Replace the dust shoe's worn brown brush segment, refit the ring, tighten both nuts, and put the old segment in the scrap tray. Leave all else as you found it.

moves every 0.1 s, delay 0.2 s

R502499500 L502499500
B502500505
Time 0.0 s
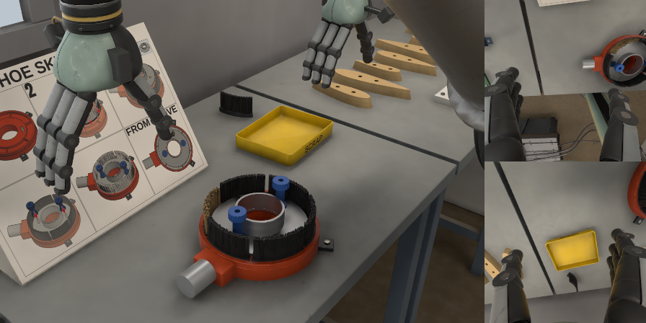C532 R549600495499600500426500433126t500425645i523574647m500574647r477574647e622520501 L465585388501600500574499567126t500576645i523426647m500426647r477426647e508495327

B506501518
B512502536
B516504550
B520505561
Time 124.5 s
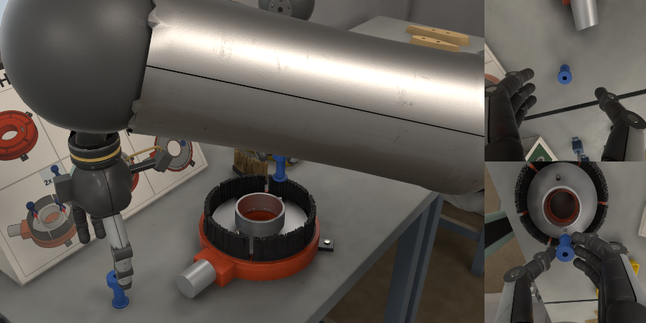C532 R517614439500600500426500567025t500478645i523518647m500520647r477519647e564508488 L460627393500600500547500411090t500555645i523447647m500447646r477448646e483530326

L501499500
hold
R503499501 L503499502
hold
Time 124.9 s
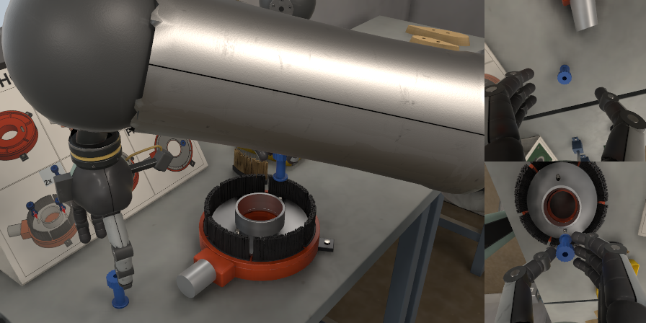C532 R517614439500600500426500568025t500478645i523518647m500520647r477519647e564508488 L460627393500600500547500412090t500555645i523447647m500447646r477448646e483530326

hold
hold
R501507500500501500500 Lt500499500i500501500m500501500r500502500
R501516500500502499500 Lt500495500i500505500m500505500r500505500
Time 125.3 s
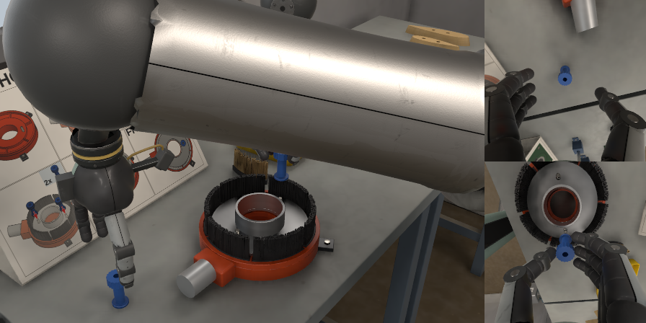C532 R518614440500600500426500568025t500478645i523518647m500520647r477519647e564508489 L461627393500600500547500411090t500555645i523447647m500447646r477448646e483530327

R501520501500502499500 L501499500t500492500i500508500m500508500r500509500
R500520501499502500500 Lt500489500i500510500m500511500r500511500
R501515500 Lt500491500i500511500m500512500r500512500
R502509500 Lt500493500i500512500m500512500r500512500
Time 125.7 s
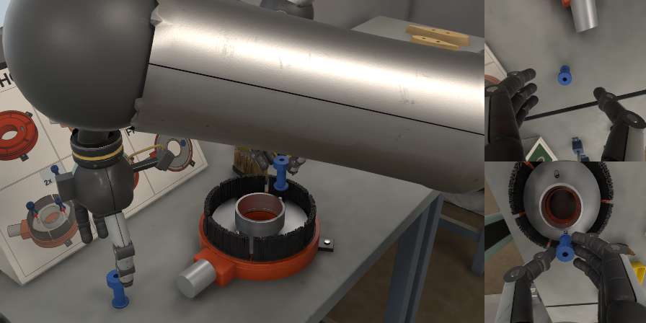C532 R518620440501600500428501569025t500478645i523518647m500520647r477519647e561511488 L460627393500600500546500411083t500551645i523451647m500451646r477452646e483530327

R502507500 Lt500494500i500512500m500512500r500512500
R502507500 Lt500494500i500512500m500512500r500512500
R501506500500499500500 Lt500492500i500511500m500510500r500506500
R501505501500496500500 Lt500490500i500505500m500505500r500504500
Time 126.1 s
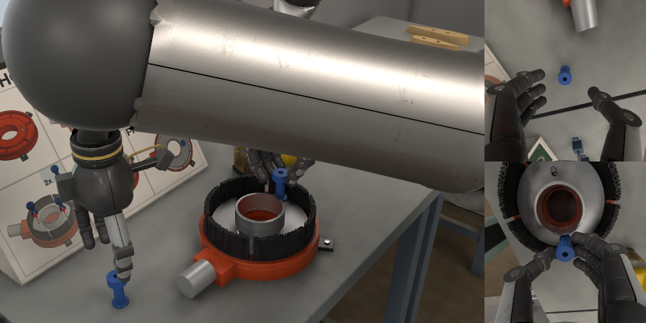C532 R518625440501600499429501570025t500478645i523518647m500520647r477519647e559515489 L460627393500600500547500411060t500543645i523464647m500465646r477466646e483530326

R501503501501491501500 Lt500488500i500504500m500504500r500503500
R501501500501488501500e498496494 Lt500497500r500502500
R501501500500491500500 Lt500488497i500509498m500508498r500508498
R501500500500497500500 Lt500498500i500501500m500501500r500501500
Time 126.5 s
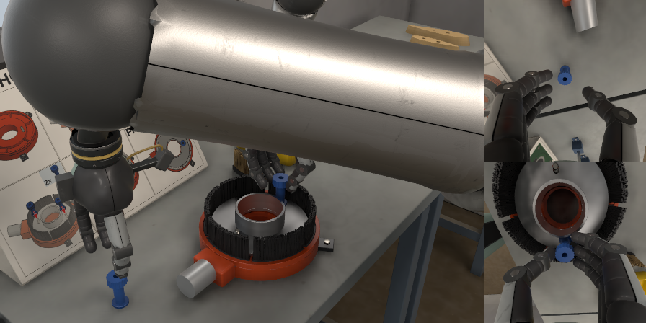C532 R518627440500600500422500563024t500478645i523518647m500520647r477519647e558515488 L460627393500600500547500411040t500532645i523474647m500474646r477473646e483530326

Lt500498500
Lt500490498i500503500m500503500r500504500
Rt500504499i500499500 Lt500500501i500498501m500498501r500499501
R501500501500502500500t500510497i500496499m500494499r500497499 Lt500500501
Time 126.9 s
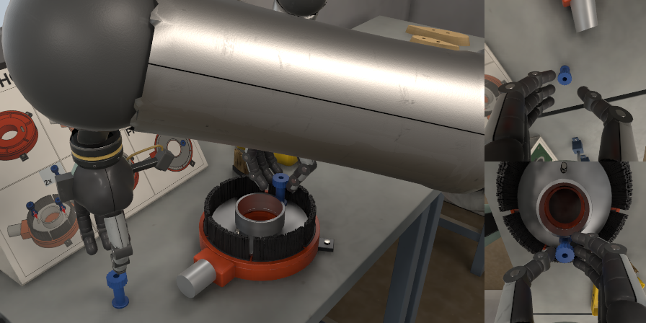C532 R517627440500600500419500559025t500478645i523518647m500520647r477519647e558514487 L460627393500600500547500411033t500528644i523477646m500477646r477476646e483530326

R501500501500507500500t500516494i500493498m500491498r500493498 Li500497500
R501500501500518501500
R501500501500529501500t500515494m500489497
R500500501501541500500i500497499m500488497r500497499
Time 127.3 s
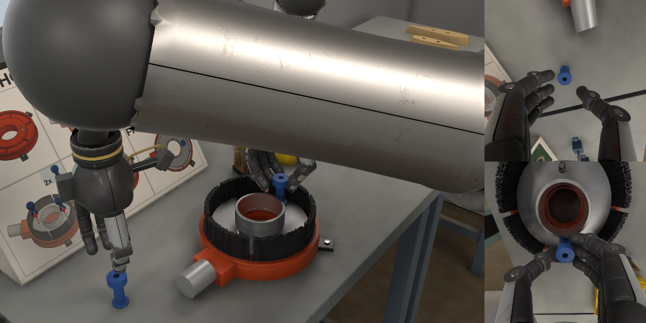C532 R518627440501600500422500563023t500479645i523515646m500520647r477517646e558515488 L461627393500600500547500411032t500526645i523475647m500476647r477476647e483530326

R500500502501549500500t500512496i500499500m500489497r500499500
R501500502501552500500t500510496m500490497r500501500
R501500502500552500500t500509498i500502501m500491498e499510506
R501500502500553501500t500507498m500492498r500503501
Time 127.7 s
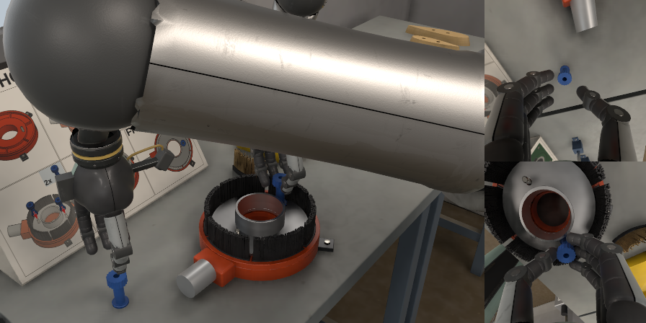C532 R518627439500600500468500595022t500481644i523511645m500521647r477512644e557519490 L460627393500600500547500411033t500526645i523475646m500475647r477475647e483530327

R502500502501553501500t500506498i500503500
R502500501501552500500t500505498i500503500m500493498r500502501
R502500501500553500500t500505499r500502501
R502500501500552500500t500506498m500492498r500501500
